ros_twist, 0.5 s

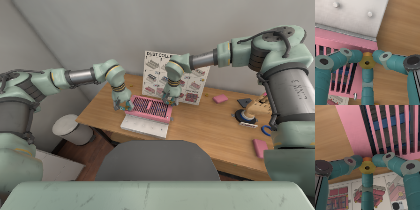R 500 -78 102, 0 0 -100, 86 50 0, 18, tips 0 -17 146, 15 8 145, -15 9 145. L 465 179 102, 0 0 -100, -50 87 0, 18, tips 0 17 145, 14 -8 145, -16 -9 145. Base. Head 0 52. Camera 102 1 590, 61 0 -79, 0 -100 0

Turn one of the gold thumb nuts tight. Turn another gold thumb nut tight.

right_twist: {linear: {x: -0.001, y: 0.000, z: -0.001}, angular: {x: 0.00, y: 0.01, z: -1.43}}
right_gripper: {position: 0.003}
right_thumb: {thumb_x: 0.000, thumb_y: 0.009, thumb_z: -0.006}
right_index: {index_x: -0.012, index_y: -0.003, index_z: -0.009}
right_middle: {middle_x: 0.013, middle_y: -0.007, middle_z: -0.010}
left_twist: {linear: {x: 0.001, y: 0.000, z: 0.000}, angular: {x: 0.00, y: 0.00, z: -1.43}}
left_gripper: {position: 0.003}
left_thumb: {thumb_x: 0.000, thumb_y: 0.000, thumb_z: 0.000}
left_index: {index_x: 0.000, index_y: 0.000, index_z: 0.000}
left_middle: {middle_x: 0.000, middle_y: 0.000, middle_z: 0.000}
cmd_vel: {linear: {x: 0.000, y: 0.000}, angular: {z: 0.000}}
head: {pan: 0.00, tilt: 0.00}
